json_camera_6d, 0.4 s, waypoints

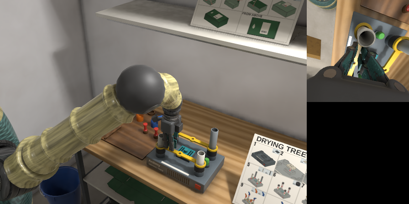R 74 187 1267, 0 84 54, 58 -44 69, 12. Camera 988, 0 -84 -54
{"arm": {"position": [0.074, 0.187, 1.267], "rotation": [-0.815, -0.311, 0.489, 0.579, -0.439, 0.687], "gripper": 0.012}}

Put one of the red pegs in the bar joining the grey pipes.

{"arm": {"position": [0.062, 0.133, 1.248], "rotation": [-0.818, -0.306, 0.487, 0.575, -0.440, 0.690], "gripper": 0.044}}
